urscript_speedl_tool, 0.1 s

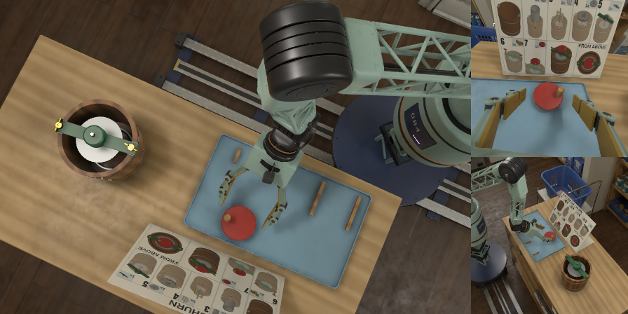R 38 1424 56, -33 73 -60, -87 0 49, 125. Base. Camera 1506, 1 99 14, 100 -1 0

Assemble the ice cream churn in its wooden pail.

speedl(in_tool([-0.007, -0.003, 0.104, 0.00, 0.00, 0.00]), a=5)
rq_move(73)
set_base([0.000, 0.000, 0.00])
